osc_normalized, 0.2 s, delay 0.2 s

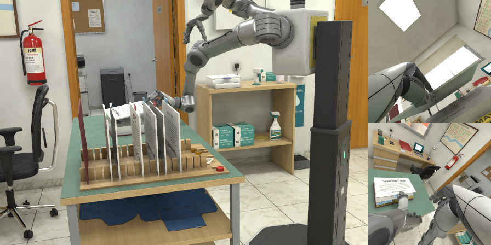R 557 75 1283, 0 0 -100, 100 0 0, 104, tips 9 -10 133, 25 112 135, 7 113 135, -11 113 131. L 769 238 964, 56 72 -41, -26 -32 -91, 0, tips 17 -39 135, 18 -58 135, 7 -48 68, -12 -46 60. Base. Camera -584 1764 1333, 57 -79 -23, -81 -58 -3

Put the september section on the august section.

[0.000, 0.000, 0.000, 0.000, 0.000, 0.000, -1.00, 0.000, 0.000, 0.000, 0.000, 0.000, 0.000, 0.000, 0.000, 0.000, 0.000, 0.000, 0.000, -0.009, -0.013, -0.034, -0.079, 0.056, 0.003, 0.97, -0.001, 0.022, -0.001, -0.006, -0.037, -0.001, 0.000, 0.000, 0.007, 0.000, 0.000, 0.000, 0.000, 0.000, 0.000]
